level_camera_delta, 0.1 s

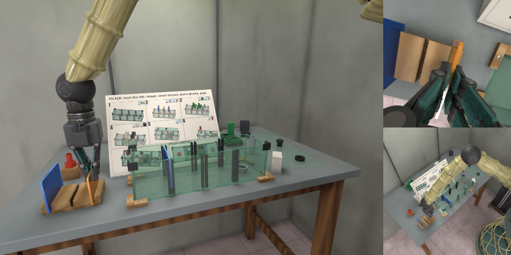R -287 261 512, 0 100 0, 96 0 27, 4. Base. Camera 341, -1 27 96, 100 3 0

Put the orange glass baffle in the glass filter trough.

R501474501500500500496 B500500500
